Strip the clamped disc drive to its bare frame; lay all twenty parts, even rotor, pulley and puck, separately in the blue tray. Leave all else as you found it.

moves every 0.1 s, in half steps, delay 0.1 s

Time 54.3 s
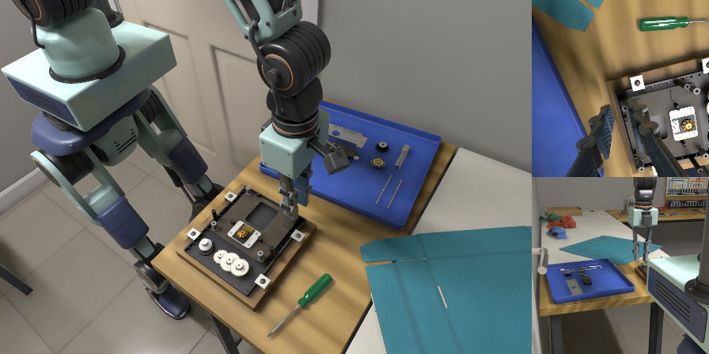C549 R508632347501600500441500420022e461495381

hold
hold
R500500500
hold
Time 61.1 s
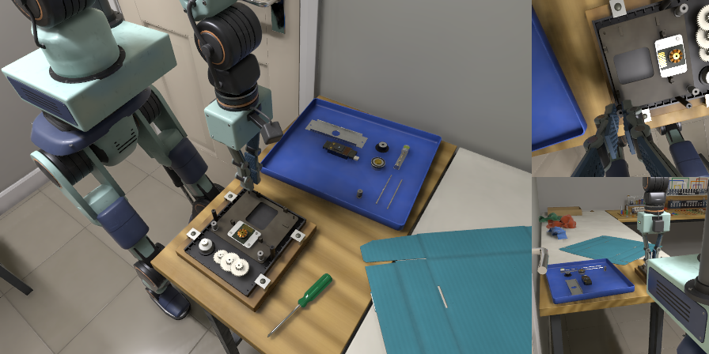C549 R488630364500600500441500419009e451485389

R588498532500494500500
R599510536500494500500
R599518534500494498500
R590530532500494498500
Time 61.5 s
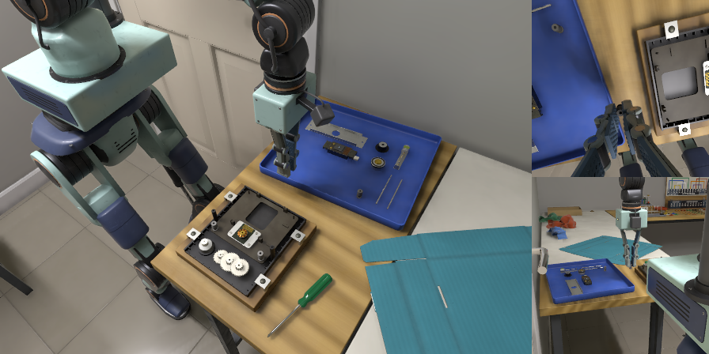C549 R507630371499600500444499417009e459488393

R574542525501496498500
R549546517
R525544508500498498500
R507532504
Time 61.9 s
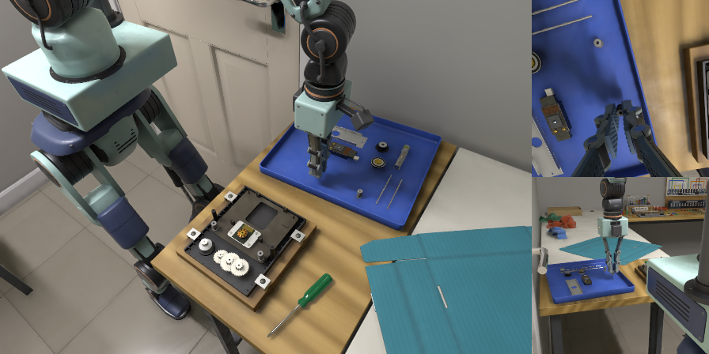C549 R521639375499600500446500416009e470498394

R500520502
hold
hold
R500502498500500500510
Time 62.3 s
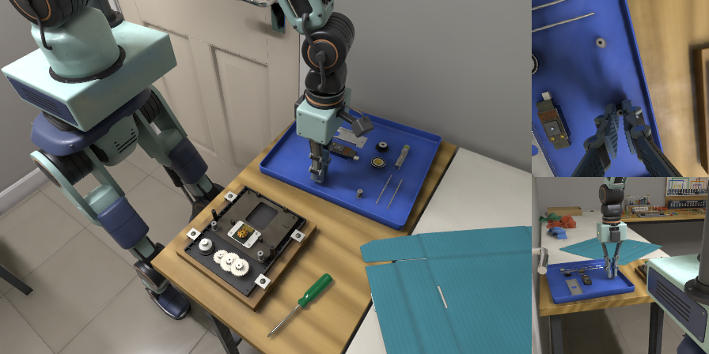C549 R522642376500600500447500415009e473501394

hold
hold
R500500500
hold
hold
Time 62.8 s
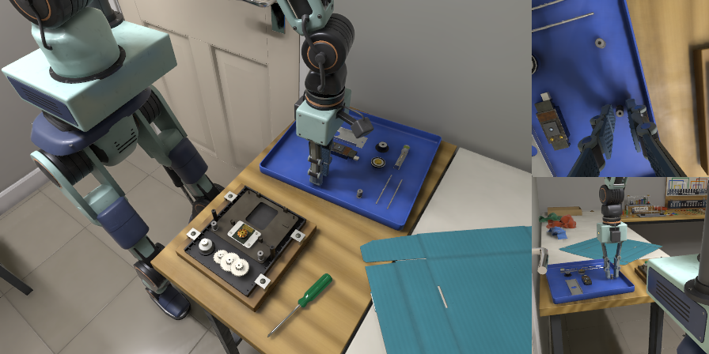C549 R522642376500600500447500415019e473501394

R500488500
R498472499
R483452490
R465440475500502500500
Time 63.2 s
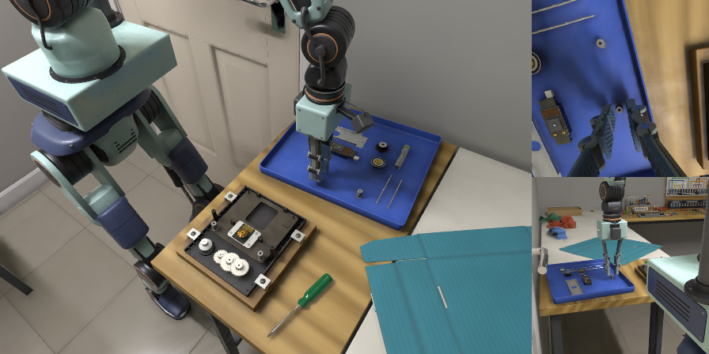C549 R521638375500600500447500415019e472499394

R441446461
R426462450500504502500
R419478445500504502500
R417486444500504500500
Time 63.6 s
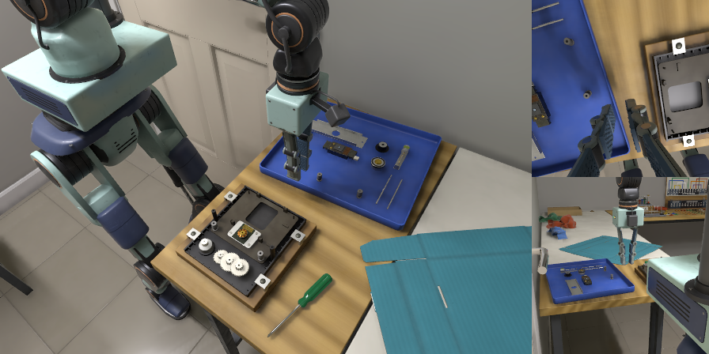C549 R508628366500600500445500417019e460490392

R414492443500504500500
R414496443500504502500
R417500444500504502500
R416500442500504502500
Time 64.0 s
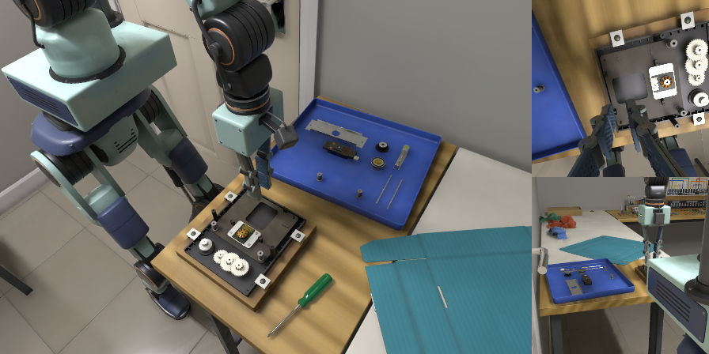C549 R489626354500600500443500418019e450485386

R421502445
R427510452498502500500
R453526468498502500500
R480538486
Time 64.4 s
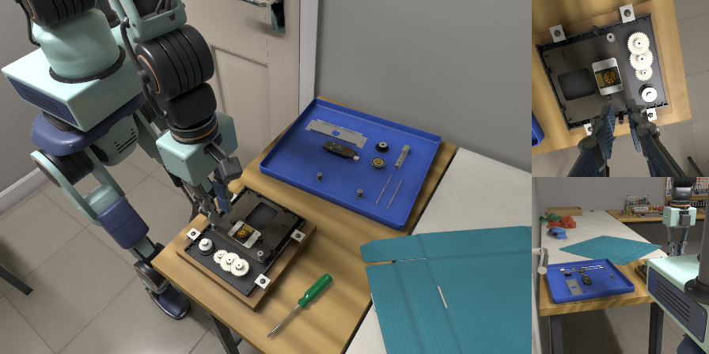C549 R473628343501600500441500419019e442484380

R497536497
R500524500
R500510500
hold
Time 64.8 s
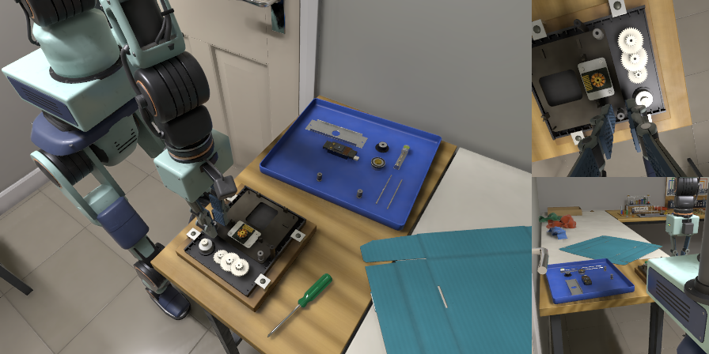C549 R472634342500600500441500419019e444487375

hold
hold
R500500500500500500481
hold
hold
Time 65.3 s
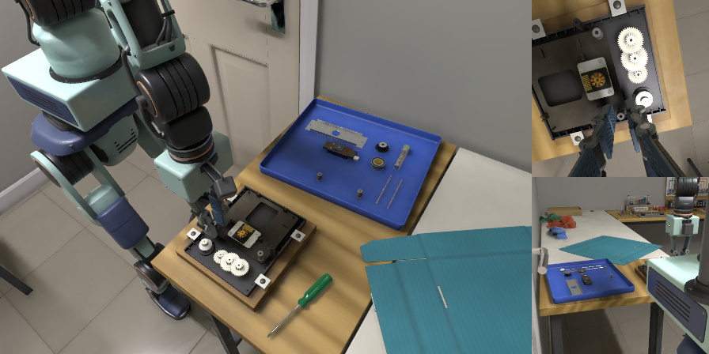C549 R472635342500600500441500419013e445487375

hold
hold
hold
hold
hold
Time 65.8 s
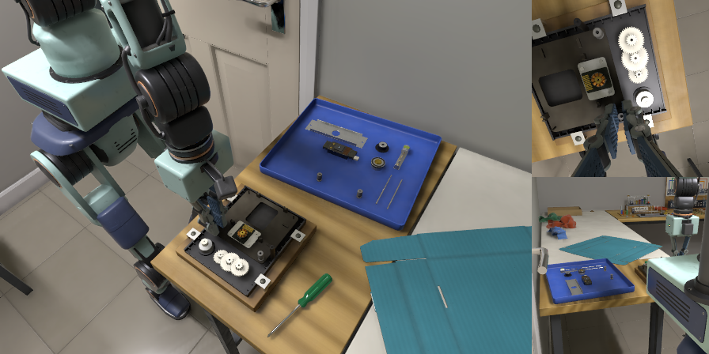C549 R472635342500600500441500419009e445487375

R500488500
R502476501
R516462508
R537462518
